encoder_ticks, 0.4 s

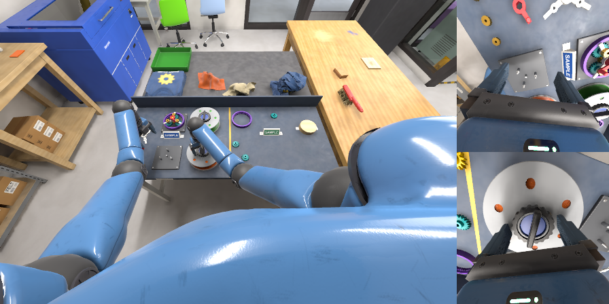R joints -24 28 69 0 -97 15, 555 -3 83, -1 0 -100, -17 99 0, 94. L joints 6 44 53 0 -97 -137, 675 276 149, 0 0 -100, 75 -67 0, 94. Torso joints 785. Base. Camera 93 -18 852, 46 -14 -88, -29 -96 0
1773,2365,2833,2047,942,2214,94,2113,2547,2648,2046,950,484,94,785,0,0,2048

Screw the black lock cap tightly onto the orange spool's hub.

1771,2363,2836,2045,942,1736,94,2113,2547,2649,2046,950,484,94,785,0,0,2048
